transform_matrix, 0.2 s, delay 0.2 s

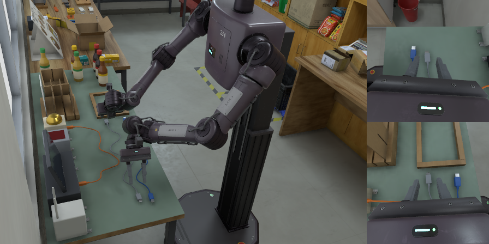R 505 -295 71, 2 -65 -76, -100 -3 0, 41. L 485 168 71, 7 64 -77, 99 -11 -1, 40. Base. Camera 757 1118 1032, -34 -75 -57, -93 36 9
right matrix: 0.022 -1.000 0.019 0.505 -0.760 -0.029 -0.650 -0.295 0.650 0.000 -0.760 0.071; gripper: 0.041
left matrix: 0.087 0.994 0.065 0.485 0.764 -0.109 0.636 0.168 0.640 -0.006 -0.769 0.071; gripper: 0.040
base: 0.000 0.000 0.000

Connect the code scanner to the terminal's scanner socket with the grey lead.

right matrix: 0.022 -1.000 0.019 0.506 -0.760 -0.029 -0.650 -0.300 0.650 0.000 -0.760 0.060
left matrix: 0.081 0.994 0.073 0.486 0.767 -0.109 0.632 0.177 0.636 0.004 -0.771 0.054
